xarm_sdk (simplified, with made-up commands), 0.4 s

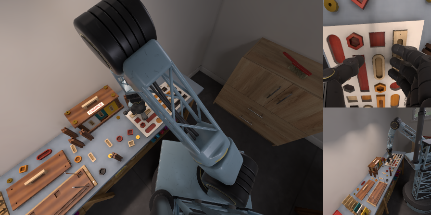R 408 423 856, 0 0 -100, 68 73 0, 54, tips 0 -39 176, 30 37 178, 0 38 179, -30 37 178. Base. Camera 6 214 1723, 48 7 -87, 14 -99 0
arm.set_servo_cartesian([407.6, 423.2, 856.1, 179.8, 0.1, 137.1])
arm.set_gripper_position(300)
arm.move_thumb(0.0, -39.5, 176.2)
arm.move_index(30.3, 37.5, 178.3)
arm.move_middle(0.0, 37.5, 178.5)
arm.move_ring(-30.3, 37.3, 178.4)
base.move(0.0, 0.0, 0.0)

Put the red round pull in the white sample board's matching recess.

arm.set_servo_cartesian([309.8, 486.8, 860.1, 179.7, 0.0, 120.4])
arm.set_gripper_position(303)
arm.move_index(30.3, 37.1, 178.2)
arm.move_middle(0.0, 37.1, 178.5)
arm.move_ring(-30.3, 37.7, 178.4)
